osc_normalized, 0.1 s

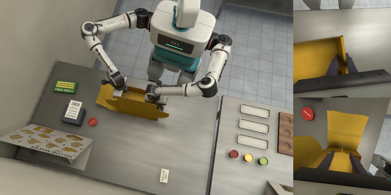R 447 -210 929, 1 0 -100, -99 -14 -1, 63. L 411 32 874, -3 23 -97, -14 96 23, 29. Base. Camera 872 119 2272, -33 -13 -93, -37 93 0

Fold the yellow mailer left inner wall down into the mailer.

[0.000, 0.000, 0.000, 0.000, 0.000, 0.000, 0.00, 0.002, 0.001, 0.000, 0.000, 0.000, 0.000, 0.71, 0.000, 0.000, 0.000]
